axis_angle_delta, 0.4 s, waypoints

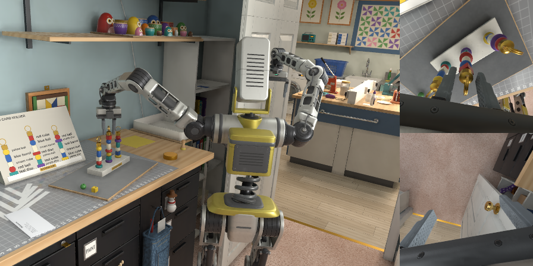R 471 -173 394, 0 0 -100, 0 100 0, 110. L 255 637 191, 0 0 -100, 39 -92 0, 35. Base. Camera -1425 215 719, 96 -1 -29, 1 -100 7

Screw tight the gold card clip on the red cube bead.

right position: 0.0 0.0 0.0
left position: 0.0 0.0 0.0; rotation: 0.11 0.03 0.99 2.7; gripper: 1.8
base: 0.0 0.0 0.0
